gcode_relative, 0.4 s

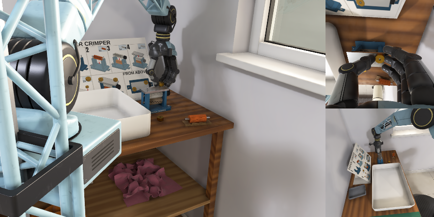R 894 60 122, -1 -1 -100, 79 -62 0, 23, tips 0 -24 176, 30 17 177, 0 22 179, -30 17 177. Camera -387 -409 522, 88 31 -36, 35 -94 4

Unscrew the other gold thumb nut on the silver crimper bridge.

G91 G1 X-0.6 Y0.8 Z0.0 A0.2 B0.2 C39.7 S7.7
M100 (thumb) 0.0 2.6 -1.1
M100 (middle) 0.0 -1.3 0.0
M100 (ring) 0.0 -0.3 0.0
